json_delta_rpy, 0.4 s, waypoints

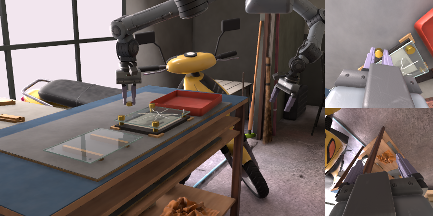R -66 -120 832, 30 0 -95, -72 65 -23, 94. L 461 461 933, -1 -1 -100, -87 -49 1, 23. Base. Camera -167 1670 1260, 36 -90 -25, -93 -37 0

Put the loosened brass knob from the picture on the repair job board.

{"right": {"position": {"x": -1.0, "y": -0.5, "z": 0.0}, "rotation": {"roll": 0.0, "pitch": 0.1, "yaw": 0.0}}, "left": {"position": {"x": 7.4, "y": 1.6, "z": -43.8}, "rotation": {"roll": 0.3, "pitch": -0.6, "yaw": -23.1}, "grip": 0.00}, "base": {"forward": 0.0, "left": -0.1, "turn_left": 0.0}}
